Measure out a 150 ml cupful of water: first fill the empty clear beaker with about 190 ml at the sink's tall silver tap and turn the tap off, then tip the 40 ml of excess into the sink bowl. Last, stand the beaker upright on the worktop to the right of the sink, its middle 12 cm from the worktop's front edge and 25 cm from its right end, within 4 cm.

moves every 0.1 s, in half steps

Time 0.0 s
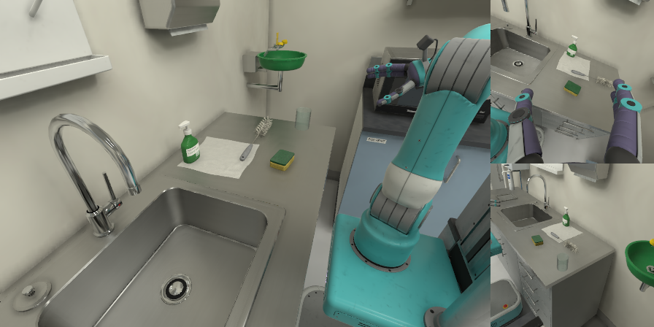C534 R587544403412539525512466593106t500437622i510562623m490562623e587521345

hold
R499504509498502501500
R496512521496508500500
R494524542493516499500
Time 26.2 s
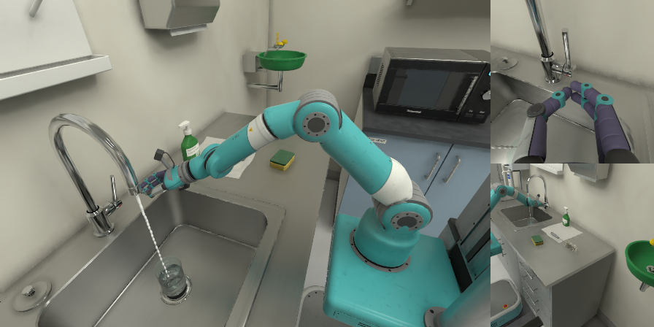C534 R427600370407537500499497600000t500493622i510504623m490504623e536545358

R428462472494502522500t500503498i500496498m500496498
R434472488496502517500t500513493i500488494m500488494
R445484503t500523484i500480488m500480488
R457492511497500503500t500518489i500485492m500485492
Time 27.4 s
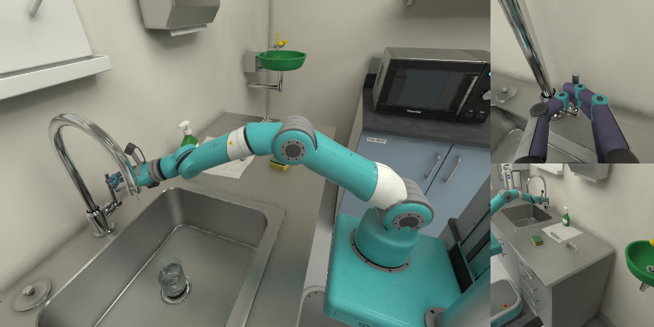C534 R410594369404527500500500600000t500499620i510495620m490499622e525558358

R494504507i500502502m500498499
R490504508
R488504507
R488504507m500498499
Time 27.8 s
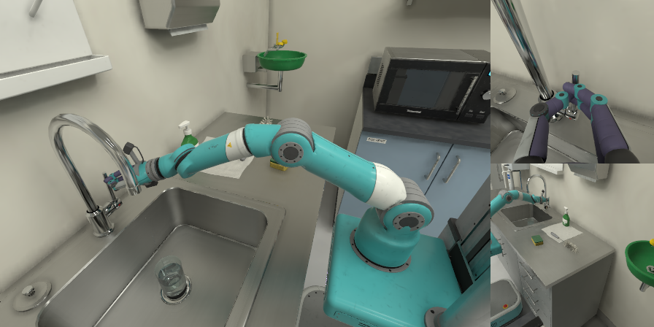C534 R408594370404527499500501600000t500498620i510494620m490498622e524560358

R490504508
R498504501t500502499
hold
hold
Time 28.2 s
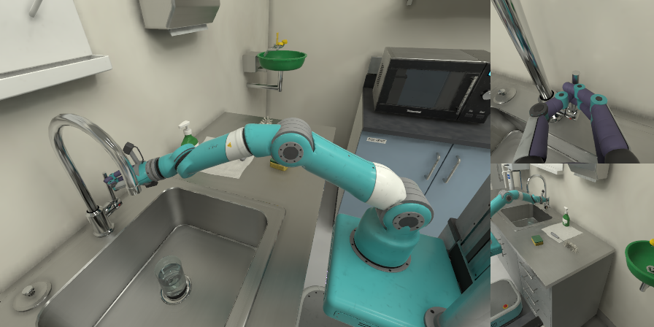C534 R408594370404527500500500600000t500498620i510494620m490498622e524560358

hold
hold
R499504503
R505506502t500499501i500506502m500502500
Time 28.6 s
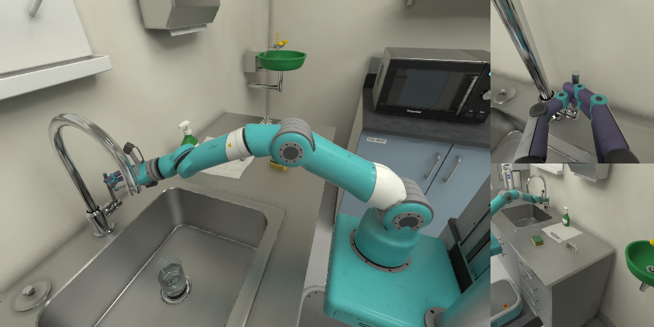C534 R408594370404527500500500600000t500498620i510495620m490498622e524560358

R520508500t500480506i500525507m500521505
R540510498t500463506i500544506m500545504
R562512493502500499500t500449502i500555501m500550501
R574516491502496495500t500462497i500541497m500537497
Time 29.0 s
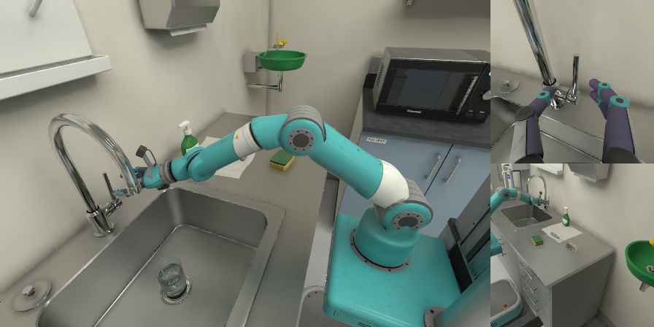C534 R418597369404528500500500600065t500460626i510538627m490539627e529553358

R577522492501494491500m500521496
R575528493502490488500
R574532495504488483500
R572536496503486481500
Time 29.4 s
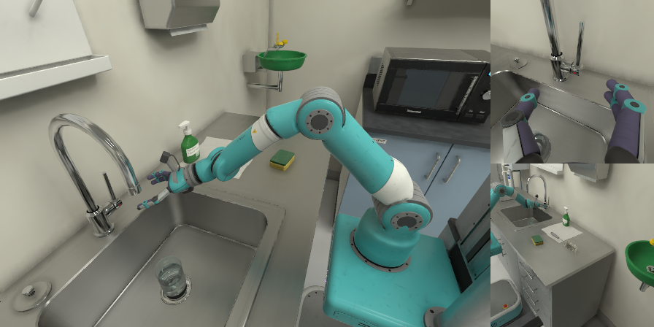C534 R432602368407535495494498600092t500446622i510553623m490553624e537543358

R569540493502484480500
R565542490502484480500
R558546484504484479500
R549550477503486481500
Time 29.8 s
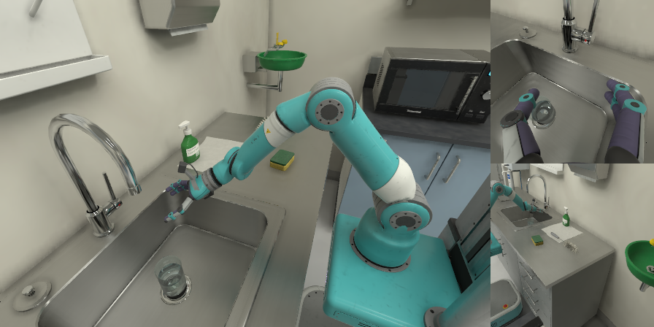C534 R448612365415550485481498598093t500446622i510554623m490553623e542539360

R540554470503486481500
R531556465502488484500
R521556461501490487500
R515556459502490488500
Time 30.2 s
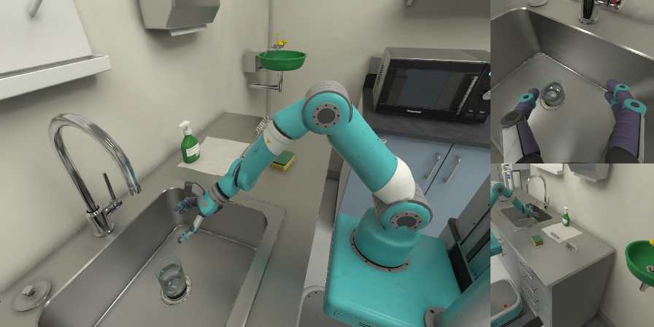C534 R454624357422559479473499596093t500446622i510554623m490553623e540541359

R513556458502492488500
R510556457502492488500
R508554458502492490500
R508548462502492490500
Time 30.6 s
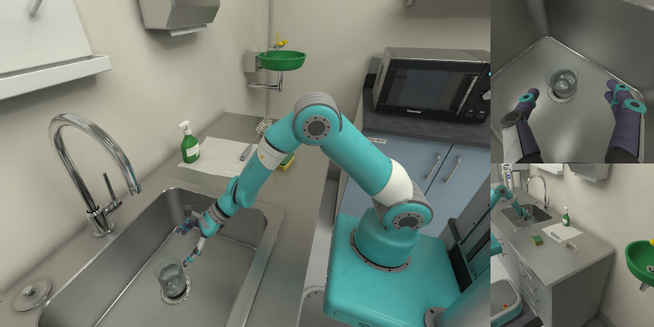C534 R456636348428565475467499594093t500446622i510554623m490553623e535545356

R507538471501494493500
R503524481500496496500
R501512493
hold
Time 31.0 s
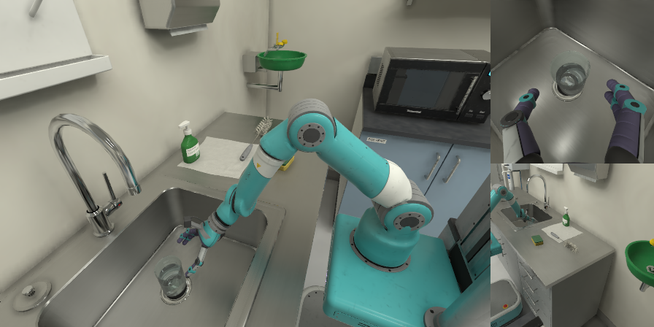C534 R457641344430567474465500594093t500446622i510554623m490553623e532548354

hold
hold
R492512497
R482526492
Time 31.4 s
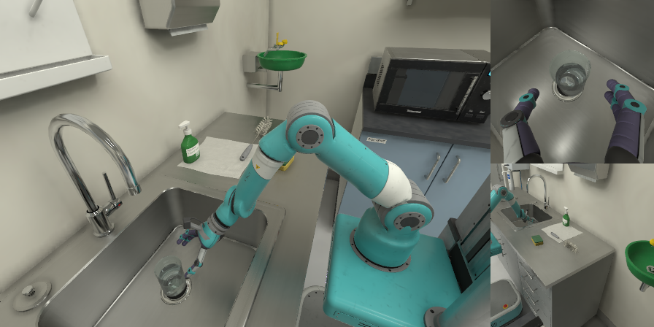C534 R456643344431567474465500594093t500446622i510554623m490553623e531549354

R471538488
R466546486
R464550487
R465550489
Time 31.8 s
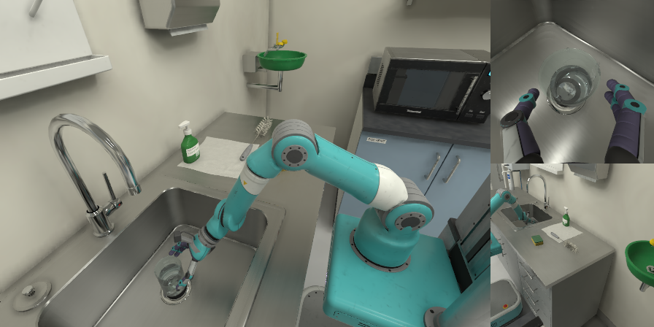C534 R448653341431567474465500594093t500446622i510554623m490553623e525558352

R472540490
R480530493
R490514496
hold
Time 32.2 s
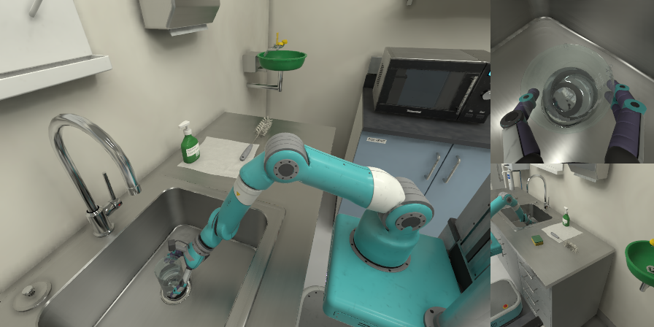C534 R445658340431567474465500594093t500446622i510554623m490553623e521565351

hold
R500500500
Rt500507500i500496500m500496500
Rt500508500i500495500
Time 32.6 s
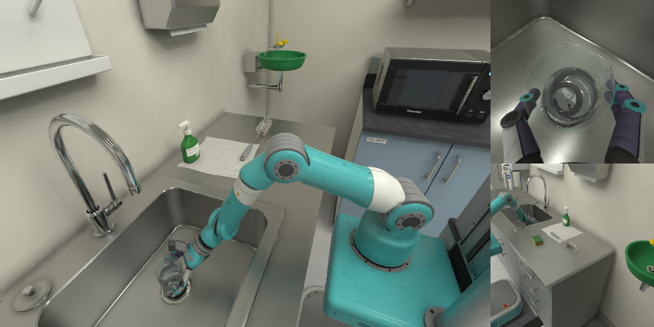C534 R445658340430567474465500594088t500449622i510552623m490552623e521565351

Ri500495500m500496500
Rt500502500i500495500m500495500
Ri500495500
Ri500495500m500495500
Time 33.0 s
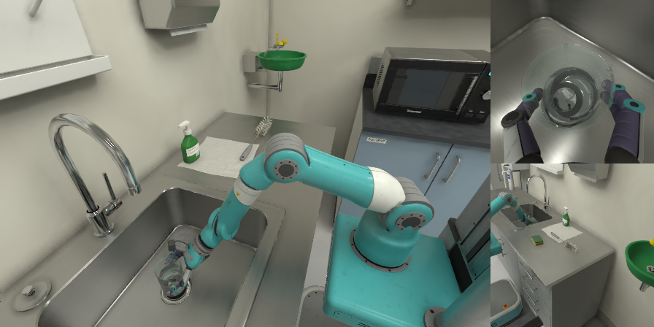C534 R445658340430567474465500594079t500453622i510546623m490547623e521565351

Rt500502500i500495500m500495500
Rt500503500i500495500m500495500
Rt500504500i500495500m500495500
Ri500495500m500495500
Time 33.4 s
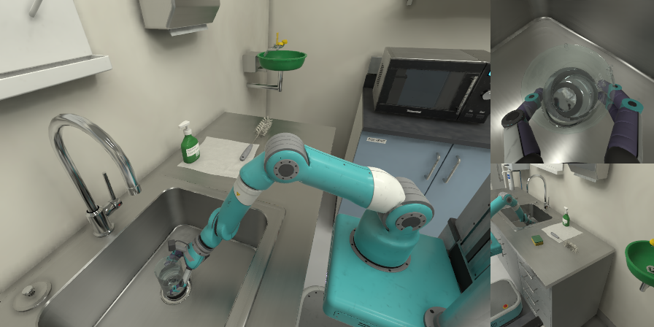C534 R445658340430567474465500594070t500456622i510540623m490541623e521565351

Rt500503500i500495500m500495500
Rt500503500i500495500m500495500
Rt500504500i500499500m500495500
Rt500499500m500499500
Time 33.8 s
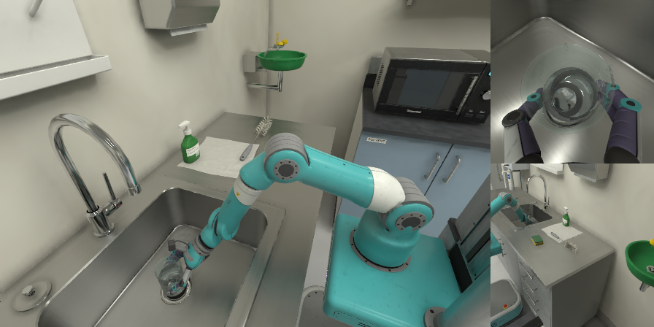C534 R445658340430567474465500594066t500457622i510538623m490537623e521565351

Rt500508500i500493500m500494500
Rt500518499i500486499m500488499
Rt500525497i500481498m500482498
hold
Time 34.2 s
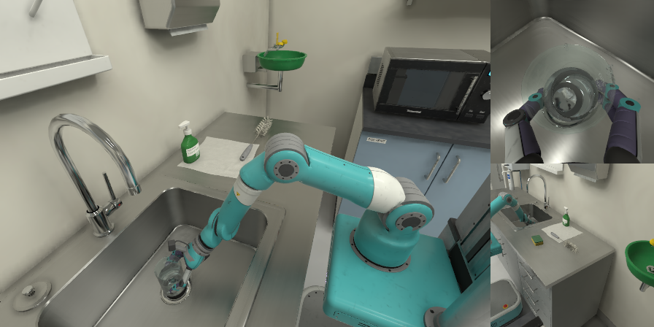C534 R445658340430567474465500594063t500459622i510537623m490536623e521565351

Rt500525496i500480497m500480497
hold
hold
R507488497499500498500
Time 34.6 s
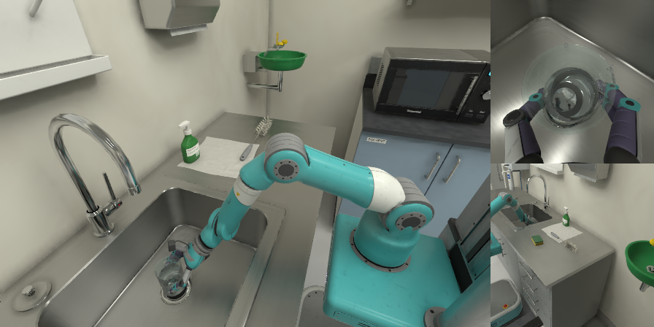C534 R445658340431567474465500594062t500460622i510537623m490536623e521565351

R516472496498500494500
R523456493494500492500
R530446490493500488500
R531444487490500482500
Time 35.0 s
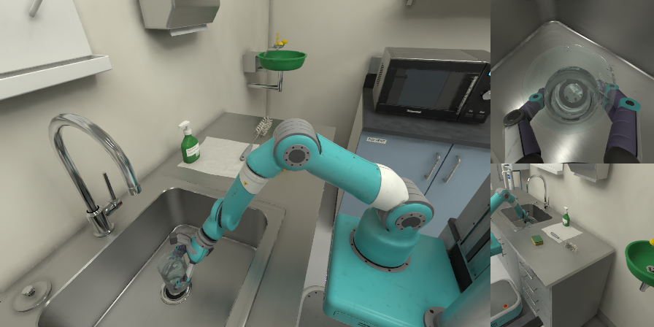C534 R449650338435570472465505594062t500460622i510537623m490536623e525557351

R529450486490500476500
R520464492488500470500
R514476496487500469500
R512484497487500469500
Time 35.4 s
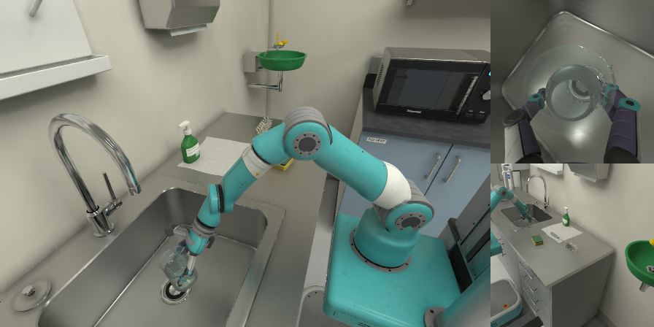C534 R455642336452580464468522592062t500460622i510537623m490536623e529551351

R512486497487500469500
R512488497487500469500
R513490499487500469500
R514490496487500469500
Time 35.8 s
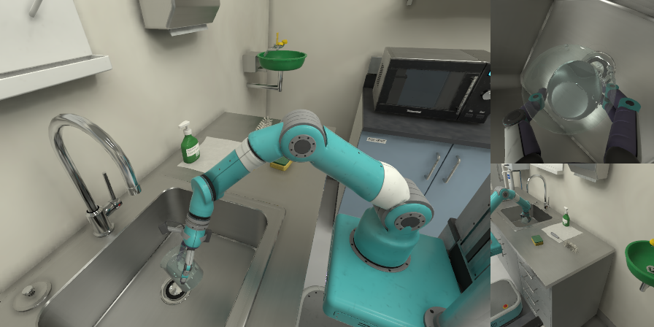C534 R458640335471585456475537589062t500460622i510537623m490536623e528553353

R512488497488500470500
R510490498489500474500
R508490499489500479500
R504494498490500482500
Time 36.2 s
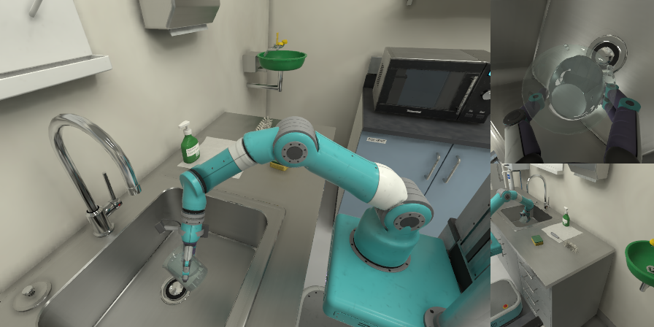C534 R460638334486585449483548586062t500460622i510537623m490536623e525557354

R500498500494500485500
R500500500495500487500
R500498500495500489500
R498498501495500489500
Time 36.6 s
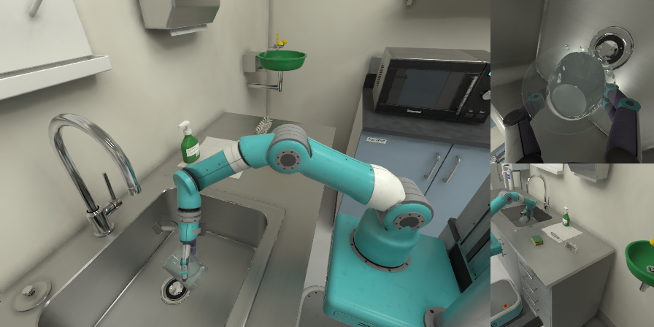C534 R460638334495584446488553584062t500460622i510537623m490536623e523562355

R500498500494500490500
R500498500494500492500
R501500502496498491500
R498498501497500493500
